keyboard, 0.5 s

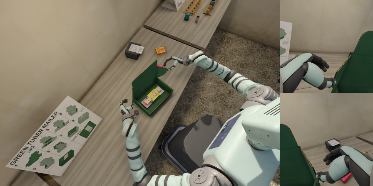R 151 758 523, -72 56 -41, -47 4 88, 33, tips 14 16 105, 17 64 106, 4 61 106. L -96 757 268, 39 57 73, 90 -5 -44, 32, tips 14 -19 105, 17 -65 106, 3 -63 106. Base. Camera 937, -4 92 40, 100 4 0

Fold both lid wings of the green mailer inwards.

R> a30 f1 w21 k1 q8 j3 z15 middle -1 1 0 L> a22 f2 w29 i3 e8 l1 z17 thumb -1 2 0 index 1 1 -1 middle 0 -1 -1
